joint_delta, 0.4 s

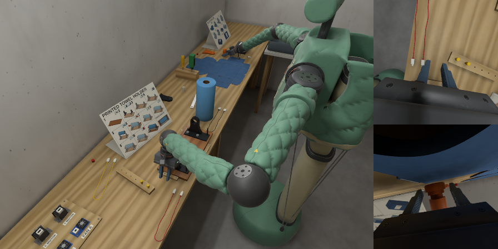R joints 66 66 -121 39 47 33 -118, 780 -1001 18, 88 -1 -48, 2 100 0, 66. L joints 95 85 -120 118 61 -79 -49, 553 608 125, 0 34 -94, 100 0 0, 28. Torso joints 846. Base. Camera 148 1199 1098, 32 -67 -67, -90 -43 -1

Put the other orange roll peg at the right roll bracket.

R501501499501498500502460 B500500500
